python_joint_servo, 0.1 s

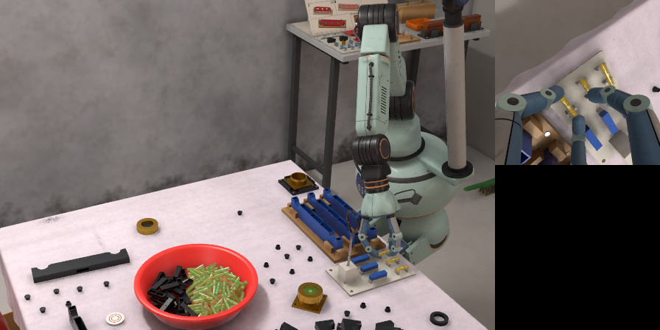R joints -45 21 110 20 23 -2, 322 429 33, 2 42 -91, 88 41 21, 37, tips 0 -28 146, 20 11 145, -25 16 146. Torso joints 85. Base. Camera 1342 1534 1068, -43 -76 -48, -87 48 1
arm.servo_j([-0.789, 0.364, 1.916, 0.357, 0.405, -0.036])
arm.gripper.move(0.037)
arm.move_thumb(0.000, -0.028, 0.146)
arm.move_index(0.020, 0.011, 0.145)
arm.move_middle(-0.025, 0.016, 0.146)
torso.move(0.085)
base.move(0.000, 0.000, 0.000)

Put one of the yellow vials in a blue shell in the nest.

arm.servo_j([-0.796, 0.332, 1.924, 0.299, 0.420, 0.068])
arm.gripper.move(0.022)
arm.move_thumb(0.000, -0.024, 0.145)
arm.move_index(0.019, 0.011, 0.145)
arm.move_middle(-0.021, 0.011, 0.145)
